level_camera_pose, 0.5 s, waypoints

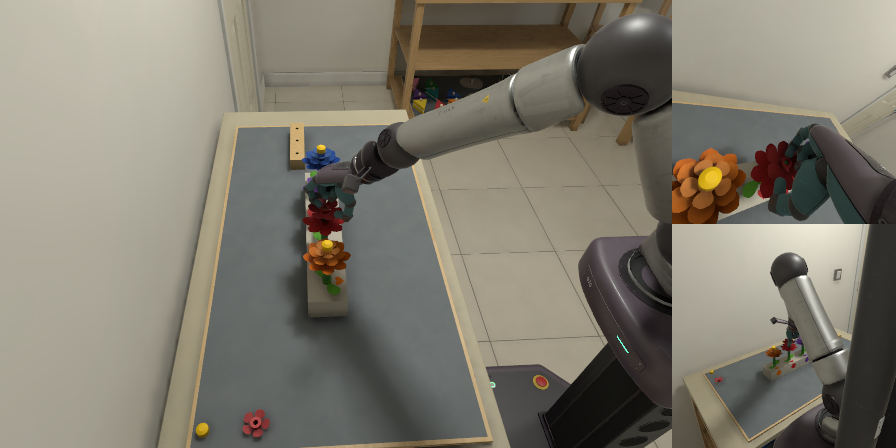R -3 650 662, -9 99 -5, -82 -4 57, 19, tips 17 23 107, 17 69 108, 7 45 66, -10 42 59, -22 40 54. Base. Camera 819, 1 72 70, 100 -2 0
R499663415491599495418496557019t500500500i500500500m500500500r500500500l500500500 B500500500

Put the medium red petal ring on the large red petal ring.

R499666415491599495418496557003t500503499i500496499r500499501
